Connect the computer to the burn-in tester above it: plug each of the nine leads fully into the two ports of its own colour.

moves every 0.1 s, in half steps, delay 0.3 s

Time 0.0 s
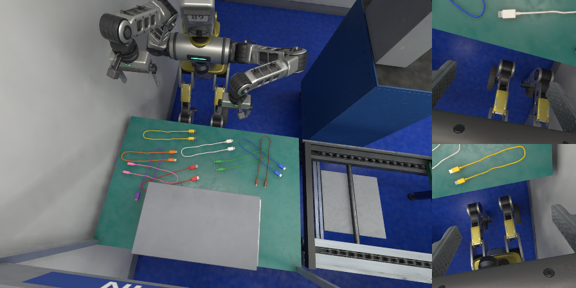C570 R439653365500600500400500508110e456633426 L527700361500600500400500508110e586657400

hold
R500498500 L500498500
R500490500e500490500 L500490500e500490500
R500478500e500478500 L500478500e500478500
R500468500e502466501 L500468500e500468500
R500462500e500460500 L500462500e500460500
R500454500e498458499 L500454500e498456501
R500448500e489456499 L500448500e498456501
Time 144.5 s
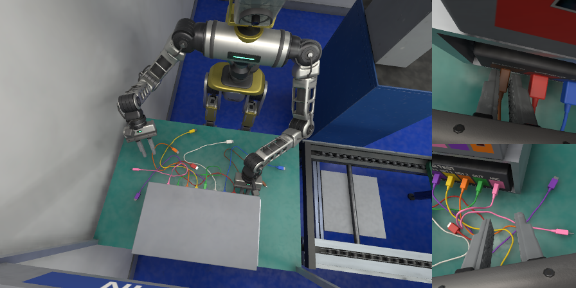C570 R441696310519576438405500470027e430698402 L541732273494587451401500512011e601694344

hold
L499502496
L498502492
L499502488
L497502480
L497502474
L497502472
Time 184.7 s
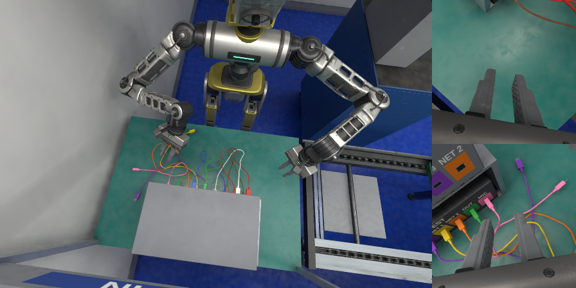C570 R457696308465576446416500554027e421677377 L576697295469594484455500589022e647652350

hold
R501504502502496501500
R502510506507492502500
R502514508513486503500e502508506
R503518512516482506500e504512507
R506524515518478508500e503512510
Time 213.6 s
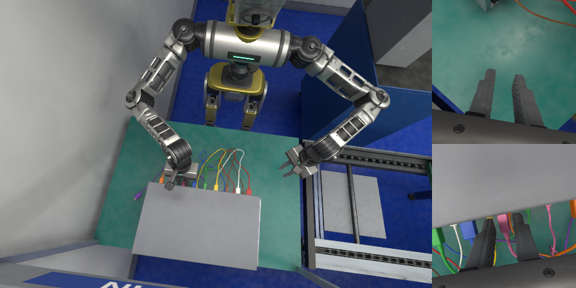C570 R477698282497596471401500511022e435665352 L576697295469594484454500589022e647652350

R503462528
R504458548
R506464564e473490517
R508476572e466482521
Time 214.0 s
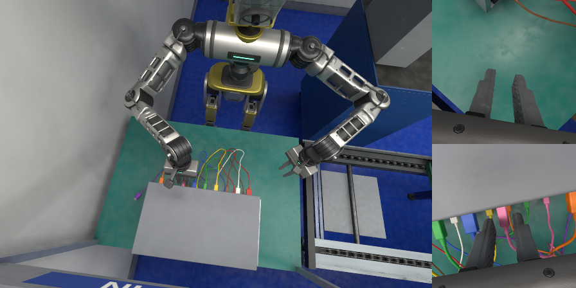C570 R477694285497596471401500511022e434664353 L576697295469594484454500589022e647652350

R508484564e466478521
R507490550e475484517
R504496530e484486510
R501500512
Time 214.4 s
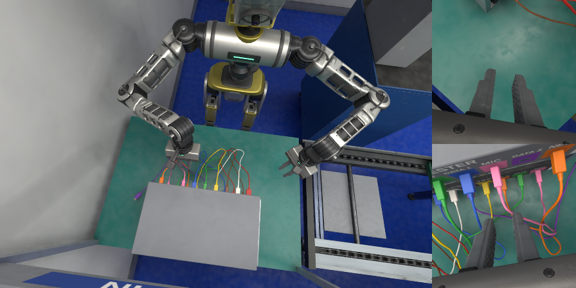C570 R479688299497596471401500511022e427661357 L576697295469594484454500589022e647652350

hold
R500500500
hold
hold
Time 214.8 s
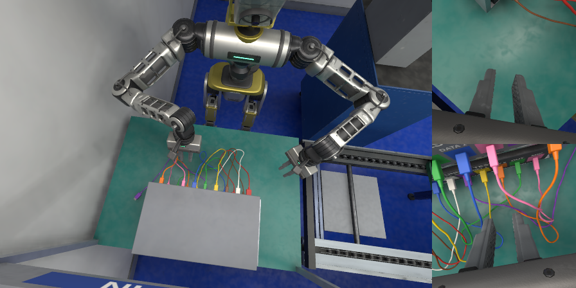C570 R479687303497596471401500511022e425659358 L576697295469594484454500589022e647652350

R499502496499500496500
R498506492498498492500e496514509
R495508487495494489500e492526518
R489512482493492487500e492534525
R482514478490494484500e492540531
R473516474485494483500e488544540
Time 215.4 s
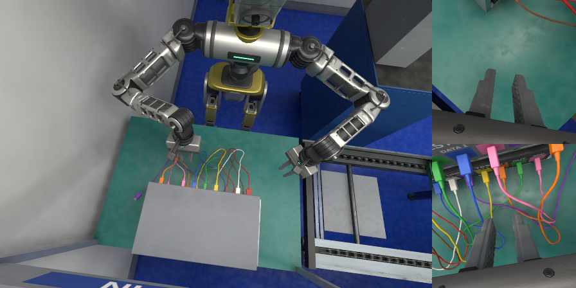C570 R479688302501595470401504510022e424662360 L576697295469594484454500589022e647652350

R458516474482494486500e486544549
R444516473481496489500e485544555
R429518475478498493500e486542559
R418520478475500498500e485538564
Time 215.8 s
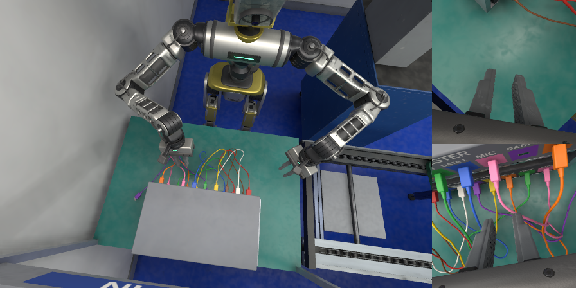C570 R474691297513592462401516504022e422671369 L576697295469594484454500589022e647652350

R407518485476500504500e486532566
R400514491478502510500e488524565
R398512497479502514500e489518561
R402510503481502515500e490514556
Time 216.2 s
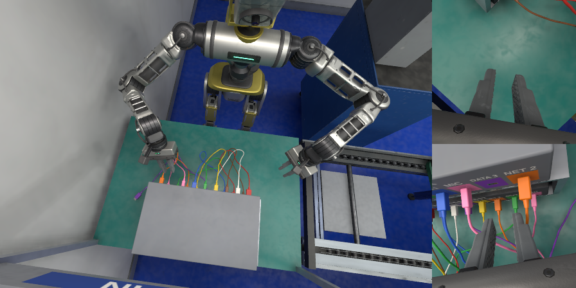C570 R458695292517583447402520499022e419679382 L576697295469594484454500589022e647652350

R413506506484504517500e492508550
R426502509488504518500e494502541
R442500509491502515500e495502530
R460500506494500510500e497502519
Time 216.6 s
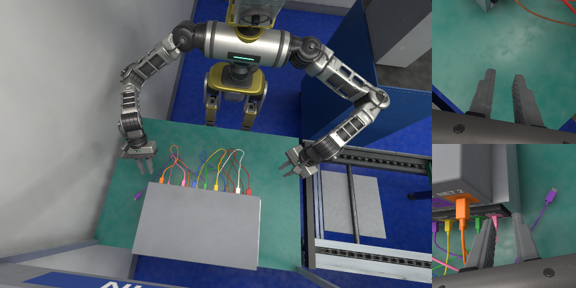C570 R436697292509576435401510498022e417682395 L576697295469594484454500589022e647652350

R480500503
R494500502499502502500
hold
hold
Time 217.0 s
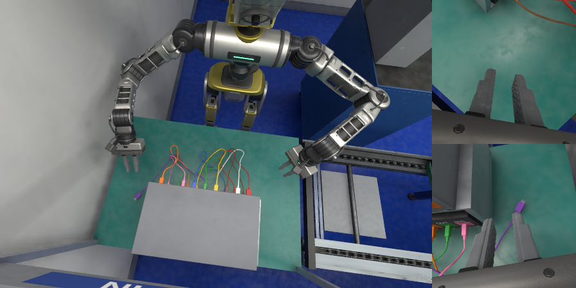C570 R425697294501572431400501499022e416682399 L576697295469594484454500589022e647652350

R500520494
R501542487500500500504
R500566485
R500580484500500500503
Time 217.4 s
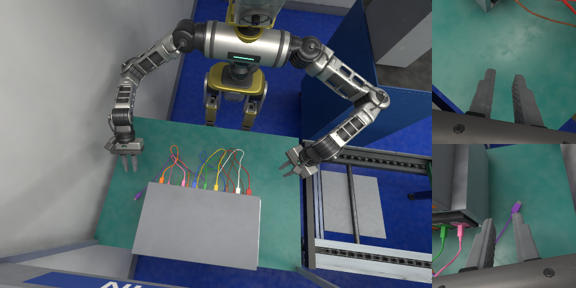C570 R425698294500572430400500500022e417682400 L576697295469594484454500589022e647652350

R502590483
R502590483
R501584481
R499576482
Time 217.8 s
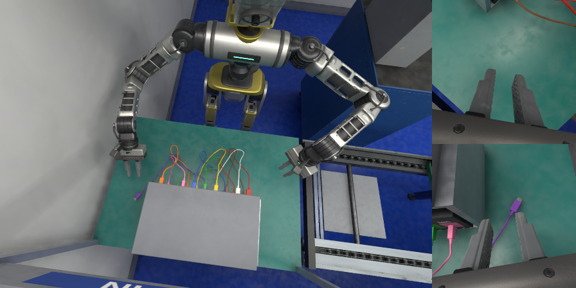C570 R425713290500572431400500500029e421688399 L576697295469594484454500589022e647652350

R499556482
R500536485500500500503
R500516492
hold
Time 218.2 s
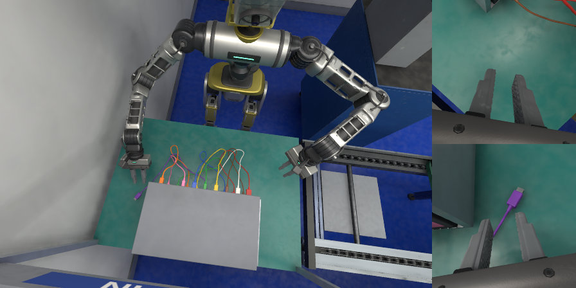C570 R425729287500572431400500500029e425692397 L576697295469594484454500589022e647652350

hold
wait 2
R499510490498508501492
R499520482496516501500
R501524479496516501500
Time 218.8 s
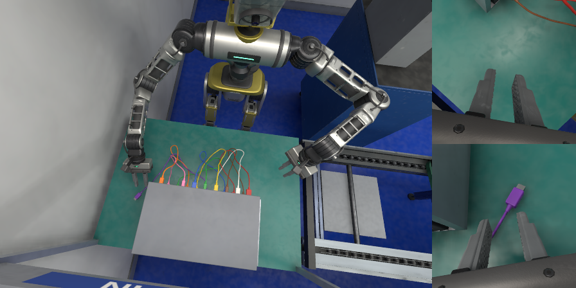C570 R425733285500572431400500500032e427694395 L576697295469594484454500589022e647652350

R499522480496512501500
R500520484498508501500
R499514488
R498506492
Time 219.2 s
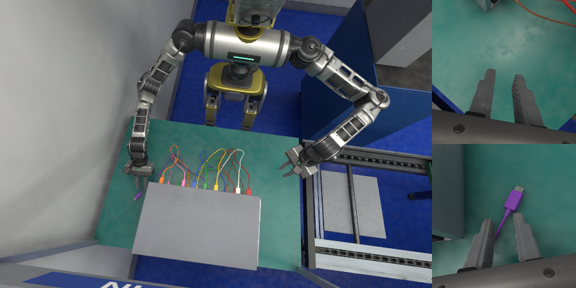C570 R425737281494570429400500508024e431697393 L576697295469594484454500589022e647652350

hold
hold
R501500502500500500476
hold
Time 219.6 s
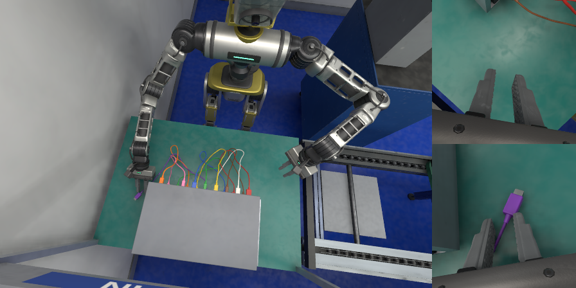C570 R425740279491570429401500512024e434698390 L576697295469594484454500589022e647652350

hold
hold
hold
hold
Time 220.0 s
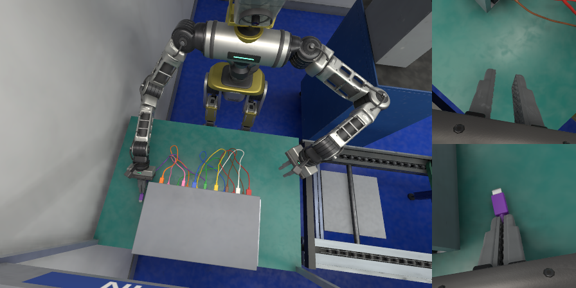C570 R425740279491570429401500512002e434698390 L576697295469594484454500589022e647652350

R490490503500508500500
R480480509500516500500
R471482516498524501500
R463492518498530501500
R461500518500532500500
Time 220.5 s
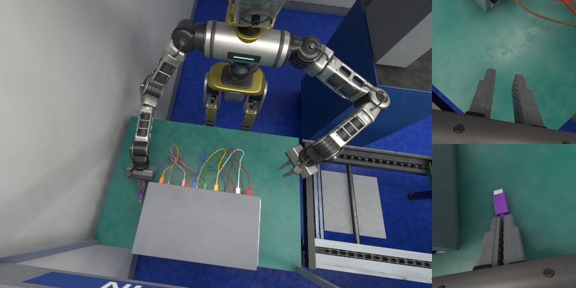C570 R423738279489570429401500516002e434698390 L576697295469594484454500589022e647652350

R465506517500530500500
R474512513500522500500
R484516510500514500500
R491512506500508500500
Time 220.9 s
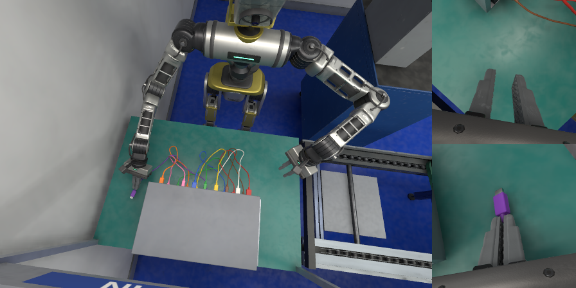C570 R416737283474570433407500536002e438701392 L576697295469594484454500589022e647652350

hold
hold
hold
R500500500500500500522
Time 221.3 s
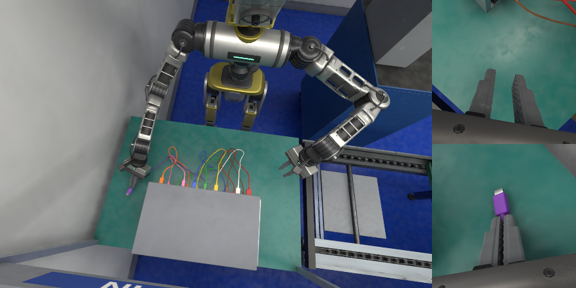C570 R413740285468569436411500545002e439702392 L576697295469594484454500589022e647652350

hold
hold
hold
R503494505
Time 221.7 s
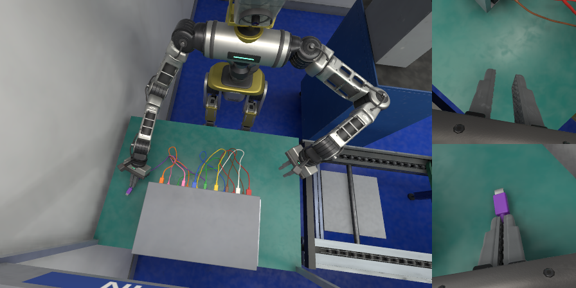C570 R413740285468570436411500545017e439702392 L576697295469594484454500589022e647652350

R508482514
R512466524504504499504
R514450529509512496500
R505456513513520493504
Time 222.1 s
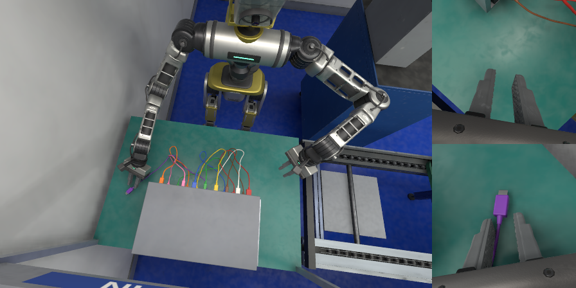C570 R413739285468570436411500545024e439702393 L576697295469594484454500589022e647652350

R491480482516524490500
R485504465514518492500
R486516471507510496500
R490516486
